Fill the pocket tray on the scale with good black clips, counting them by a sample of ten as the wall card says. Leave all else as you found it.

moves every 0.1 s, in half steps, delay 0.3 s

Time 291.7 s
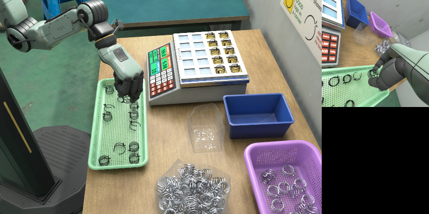C545 R469668436489598485578500438014t519533649i520577650m508553578r487550570e377648491

R558484581502494499500
R559496583500492500500
R559500583500492500500
R559498583502494499500
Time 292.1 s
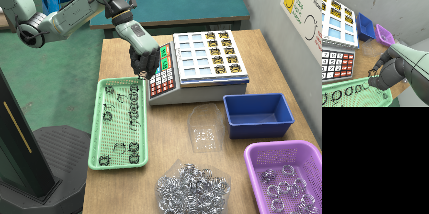C545 R482660453489598484582500442014t519533649i520577650m508553578r487550570e387645493

R558500584502494499500
R559500583502494499500
R559500583502492499500
R559498583500492500500
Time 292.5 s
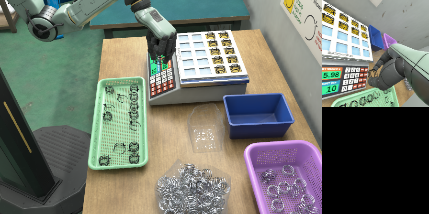C545 R495659472490598483584500446014t519533649i520577650m508553578r487550570e395642498

R559498583502494499500
R559500583502494499500
R558500584502494499500
R556500583502494499500
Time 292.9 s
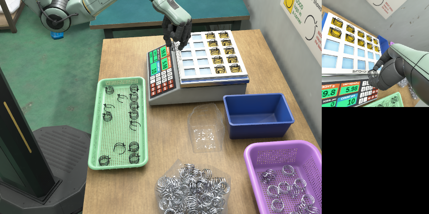C545 R508660491490598483587500451014t519533649i520577650m508553578r487550570e405637505

R555506577
R548512567500496497500
R536516551500496497500
R523518533
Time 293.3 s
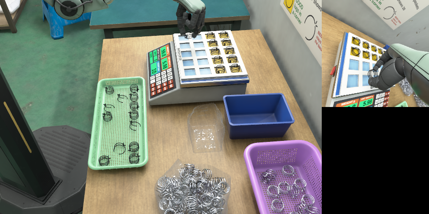C545 R521660509491598483589501454014t519533649i520577650m508553578r487550570e415630512

R510512515
hold
hold
hold
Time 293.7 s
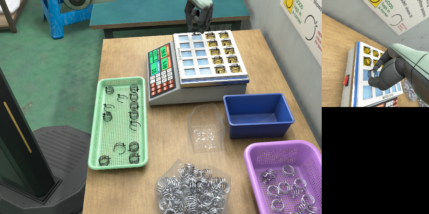C545 R528664519491598483590500456014t519533649i520577650m508553578r487550570e422624518

hold
R500510500
R501520502t501506499i501494499r500501499
R501518502t500502500i500498500r500501500
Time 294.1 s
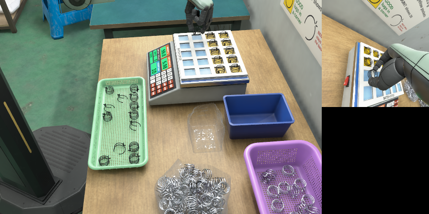C545 R528664519492598483590500456014t519533649i520577650m508553578r487550570e422624518

R501512502t500499500i500501500r500499500
R498508501r500499501
Rt500499500
R500498500t500499500i500501500
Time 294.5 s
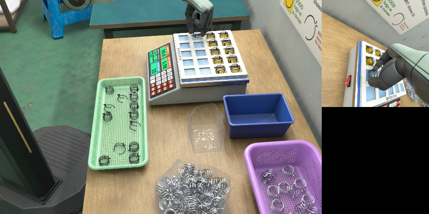C545 R528667519492598483590500456015t519532649i520578651m508553578r487551570e421624518

R500496500t500497500i499503500
R500496500t500496500i499506500m500500502r500499503
Rt500498500i499504500m500498505r500499506
Ri500502499m500498505r500499507
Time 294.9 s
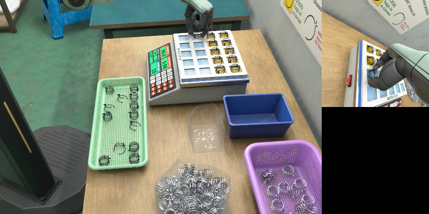C545 R528668520492598483590500456017t519530649i520580651m508553578r487550570e421624518

Rm500498505r500500505
R499496498t500501500m500499504r500500503
R497480495m500500503r500500502
R491464487i500499500m500501502
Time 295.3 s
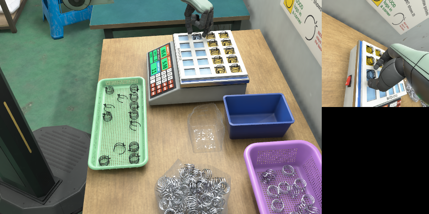C545 R528667520492598483590500456021t519528649i520584650m508551583r487548577e421624518

R476464463498502501500m499501502
R459474436497504502500
R449488418498506504500m500501502
R445496412498506504500m500501502
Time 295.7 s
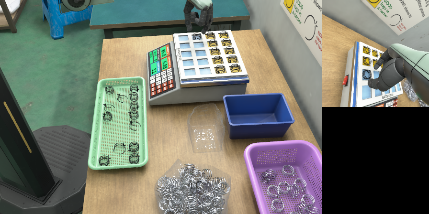C545 R526662517492598483590500456020t519528649i520584650m508551587r487548579e421625518

R443502410497506502500
R442502411495506503500
R442500411495506503500
R443500410495508503500
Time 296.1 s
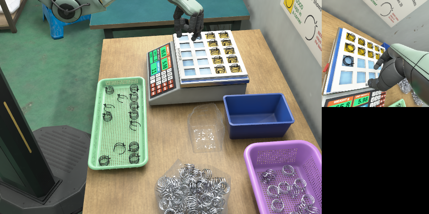C545 R515659499490598482588500452020t519528649i520584650m508552589r487549579e414631511

R443502410496508505500
R443502410496508505500
R443500410495508503500
R443500410495506503500
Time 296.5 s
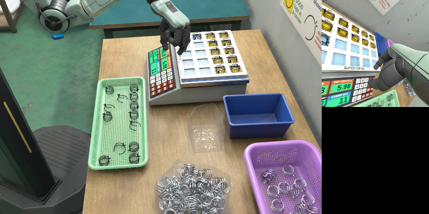C545 R501659477487597480585500447020t519528649i520584650m508552590r487549579e403639501

R442500411495506503500
R442502411495508503500
R445502412495508503500
R445504412495508503500
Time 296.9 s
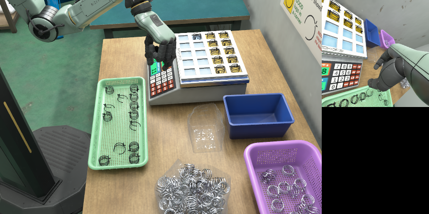C545 R490660459484596478583501444020t519528649i520584650m508552590r487549579e397641496

R446518413495508503500
R446536418495506503500
R450546423495506503500
R450550423495508503500
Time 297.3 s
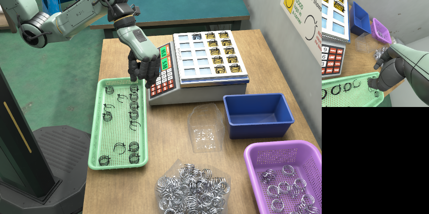C545 R477660439481595477579501439020t519528649i520584650m508552590r487549579e390644491

R452550422494508502500
R450552423496506501500
R450552423497506502500
R453552423497506502500
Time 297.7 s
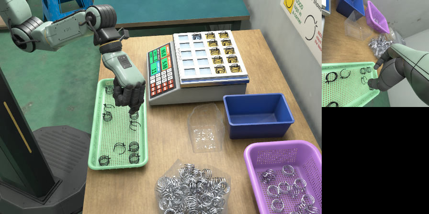C545 R466671421477594475576501434020t519528649i520584650m508552590r487549579e383646488

R455552429494504502500
R459550439496504501500
R474546460
R489538481
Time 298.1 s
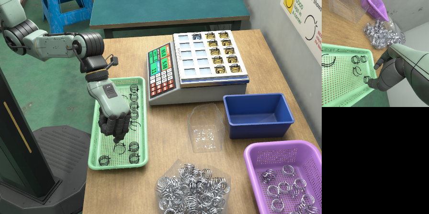C545 R455682404474593475572501431020t519528649i520584650m508552590r487549579e378647485

R498524494497500500500
hold
hold
hold
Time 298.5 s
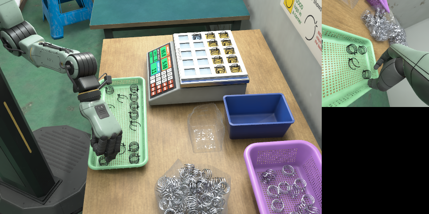C545 R450692396474593474571500430020t519528649i520584650m508552590r487549579e375647484

hold
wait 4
R500514500500502500500
R500528500
R498528501
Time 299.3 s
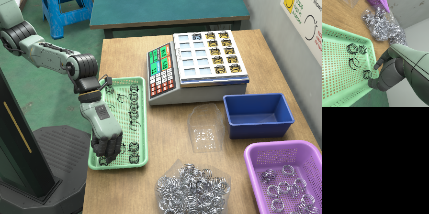C545 R450692396474593473571500430020t519528649i520584650m508552590r487549579e375647484

R498520501t500503499
R500512500t500506499i500496500
R500506500t500505500
Ri500496500
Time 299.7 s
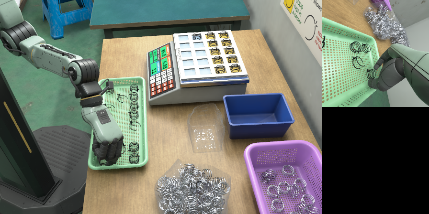C545 R450697396474593473571500429020t519529649i520584650m508552590r487549579e375647484

Rt500499500i500499500
Rt501503499i501496499m500500498r500500498
Rt501505499i501495499m500500496r500500496
Rt501506499i501494499
Rm500500496r500500496
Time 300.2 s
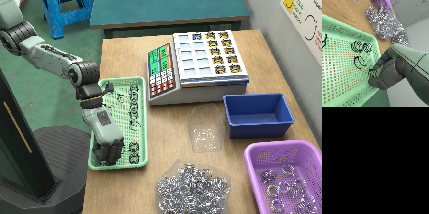C545 R450698396474593473571500429015t519532649i520581650m508552590r487549579e375647485

R501488502m500500496r500500497
R501468502t500505499m500500496r500500497
R507448510t500504499i500497499m500500496r500501497
R519432526501498502500t500503499m500501498
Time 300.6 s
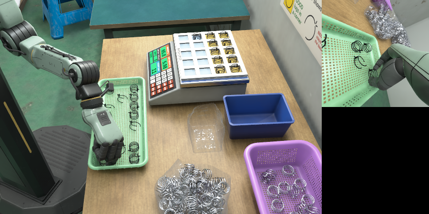C545 R450698396474593473571500429013t520534648i521580650m508552584r487549574e375647485

R535430546501496502500r500501500
R548438564500496500500m500500501
R555444577500496500500
R557448580501496502500t500504499i500496499
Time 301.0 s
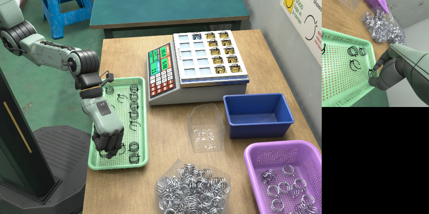C545 R453685400474593473572500430014t519534648i520580650m508553580r487550571e377647485

R557448580501496502500t501505499i501495499m500500499r500500499
R557446577501494502500i501494499
R558448579503494500500t501505499m500501498r500501498
R558450579503494500500
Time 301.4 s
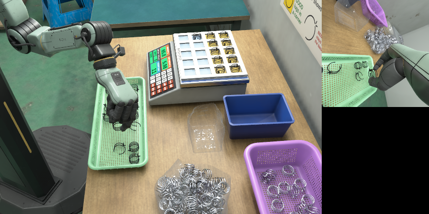C545 R463675415475593472574499432014t519534648i520580650m508553581r487550572e381646487

R558458581500494500500
R560474585500494500500
R563490588501494502500
R565496588501494502500
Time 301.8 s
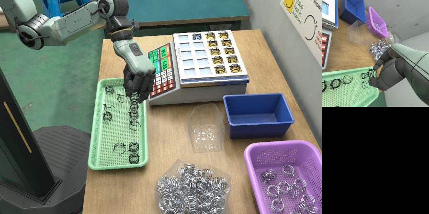C545 R476663432476593471577500436014t520534648i521580650m508553579r487551570e390644490

R565498588502494499500
R563500588502494499500
R563500588502494499500
R563498588502494499500
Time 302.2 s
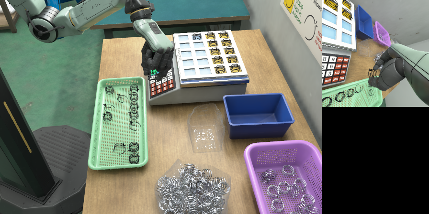C545 R490660451477592470579500439014t520534648i521580650m508554579r487551570e399640495

R563500588502494499500
R563500588502494499500
R564498590502494499500
R564498590502494499500
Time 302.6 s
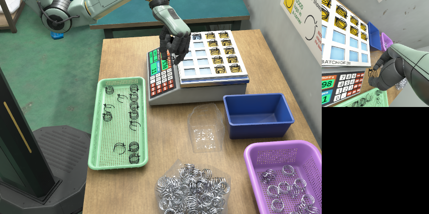C545 R504660471478593469582500443014t520534648i521580650m508554579r487551570e409635502

R560502585
R558508579500496497500
R546514565500496497500
R532518546
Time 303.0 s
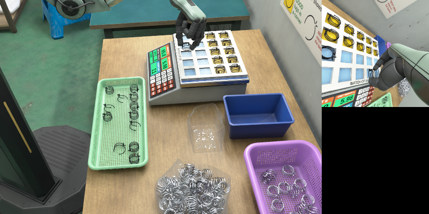C545 R518660491479592468584501446014t520534648i521580650m508554579r487551570e420627511

R519516526502498499500
hold
R500502500i500496499m500500499
Rt500503500i500498500m500500501r500500501
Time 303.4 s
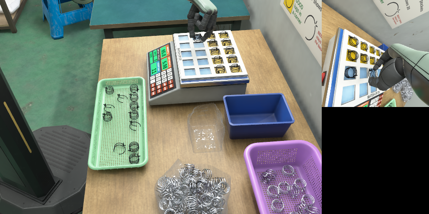C545 R528663505480592468585500448014t520534648i521580650m508554579r487551570e428617518

Rm500499502r500499502
R500504500
R498516501500496500500i500496499m500500502r500499502
R497520502t500501500i500498500m500500501r500500501
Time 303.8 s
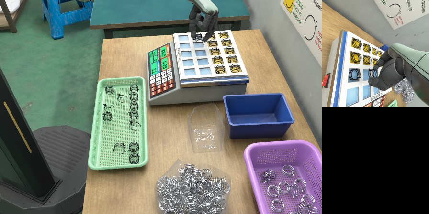C545 R529664507480593468586500448014t520534648i520580650m508554579r487551570e429617518

R498516501t500500499i501500500m500500499r500501499
R500510500t500499500i500501500
R500506500
Rt500499500i499501500
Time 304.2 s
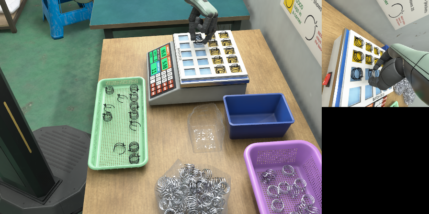C545 R529667507481593468586501450014t520534649i520581650m508553581r487550572e428618518

R500496500t500499500i500502500
R500494500t500498500i500503500
Rt500497500i500501500m500500503r500499503
Rm500500507r500498505
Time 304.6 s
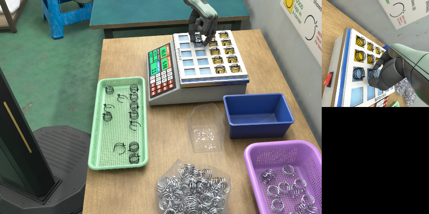C545 R529668507481593468586500450016t519532649i520582650m508553580r487551571e428618518

Rt500498500m500500507r500499506
Rm500500503r500499505
R498488497m500500503
R495470493
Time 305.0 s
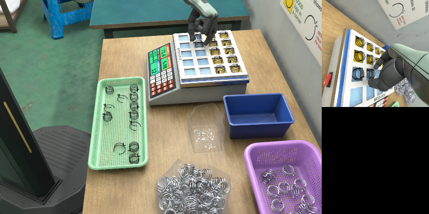C545 R529667507481593468586500450020t519529648i520584650m508552585r487549575e428618518

R484462474503500498500m500500503r500500501
R467468447507502495500
R454480422508504494500
R448492409510504493500
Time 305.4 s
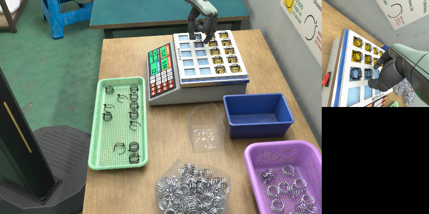C545 R528663506481593468587500450020t519529648i520584650m508552588r487549579e426620517

R443498403510504493500
R442500401511506492500
R443500403513506494500
R443500403513506494500
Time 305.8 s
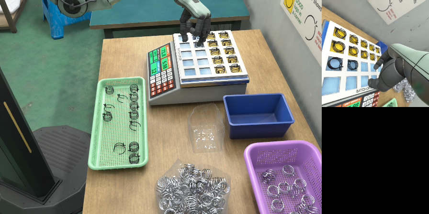C545 R520659491485595474586499448020t519529648i520584650m508552590r487549579e418628509

R443500403513506491500
R442502404513506491500
R443508406513506491500
R446522406513506491500
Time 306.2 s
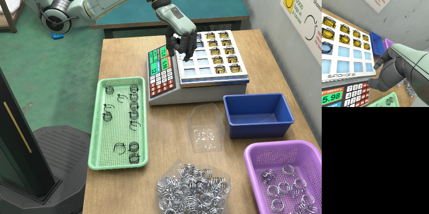C545 R508659470491598484583499445020t519529648i520584650m508552590r487549579e407636498

R448536409511506492500
R449548414511506492500
R450552416513506491500
R450552416512506489500
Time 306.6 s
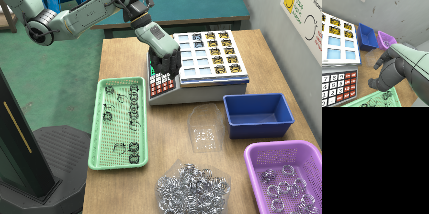C545 R496662449498600495581499441020t519529648i520584650m508552590r487549579e395641489

R449552414510506490500
R449552414510506490500
R450554420511506492500
R455554426510506493500
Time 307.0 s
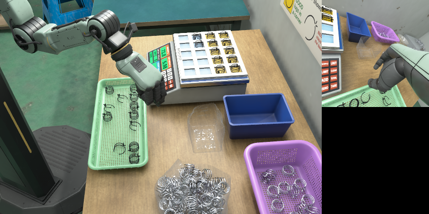C545 R485673431505600505578499438020t519529648i520584650m508552590r487549579e385644484

R464550439505504494500
R478544466
R491532487
R498516497
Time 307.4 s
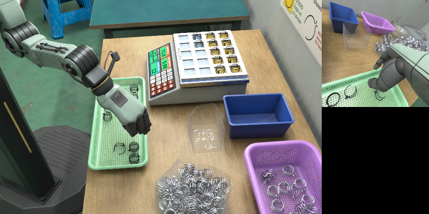C545 R475685413511598514576500435020t519529648i520584650m508552590r487549579e380645478

hold
hold
R501500504493504507500
R502502506486506515500
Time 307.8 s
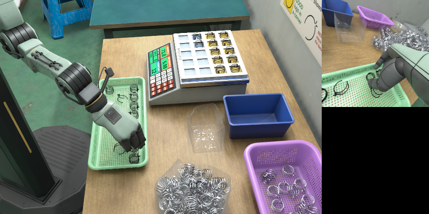C545 R472692408513598514575500434020t519529648i520584650m508552590r487549579e379645477

R502502506483506517500
R502504506483504517500
R501514504488502511500
R500524500
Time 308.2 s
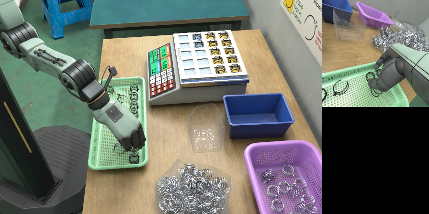C545 R471692408506600507573500432020t519529648i520584650m508552590r487549579e380645479

R500524500
R500516500t500501500i500497500
R500510500t500504500i500494500
R500504500i500494500
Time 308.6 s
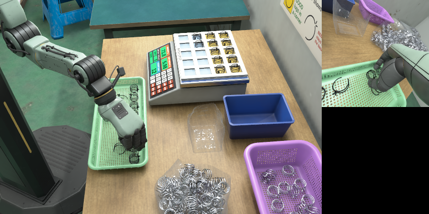C545 R471695409500600500572501431020t519529648i520584650m508552590r487549579e380645480

Rt500504500i500494500
Rt500501500i500497499
Rt501504499i501494498m500500498r500500498
Rt501506499i501493498m500499496r500500496
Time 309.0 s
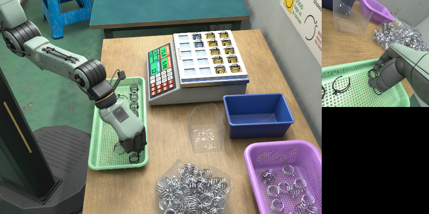C545 R471698408500600500572500431015t519531649i520580651m508552590r487549579e380645480

R500496500t501507499
R500480500m500500496r500500497
R502462503m500500496r500500497
R510442515m500500496r500500497
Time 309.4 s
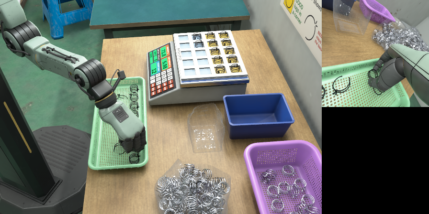C545 R471698409500600500572500431014t520531649i521577650m508552588r487549577e380645480

R521432529500496500500m500500496r500501497
R535436549
R548446567501494502500m500501497r500501497
R552450573501494502500
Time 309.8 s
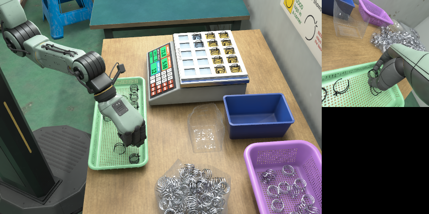C545 R472690410500600500572500431014t520532649i521577650m509552583r487549573e381645481

R552450573500494500500
R552450573502494499500
R551452574503492500500
R552452573501492502500
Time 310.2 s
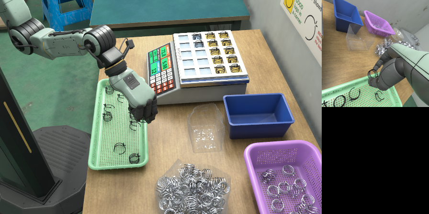C545 R481677423500600500575500434014t520532649i521577650m509553579r487550570e385644483

R552452573500494500500
R553460575502494499500
R556470578502492499500
R556484583500492500500
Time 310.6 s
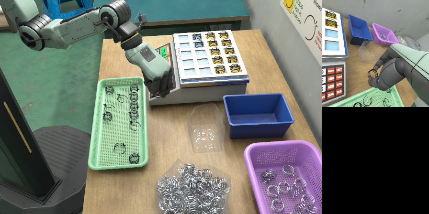C545 R493666440500600500578500438014t520532649i521577650m509553578r487550569e393642485

R558496584501494502500
R559498583502494499500
R559498583502494499500
R558500584500494500500
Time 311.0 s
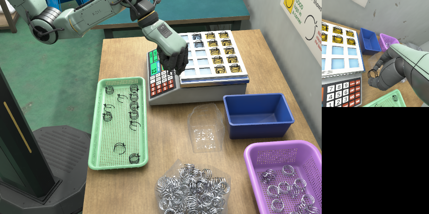C545 R505660457500600500581500442014t520532649i521577650m509553578r487550569e402638490

R556500583499494498500
R553506578500494497500
R548512567502496499500
R535516549
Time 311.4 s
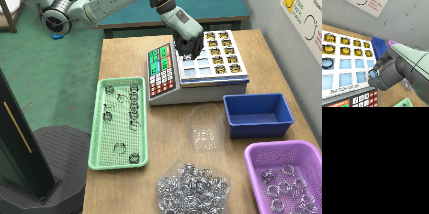C545 R518660476499600500584501445014t520532649i521577650m509553578r487550569e411634496

R522518531
R509512516
R502502503
hold
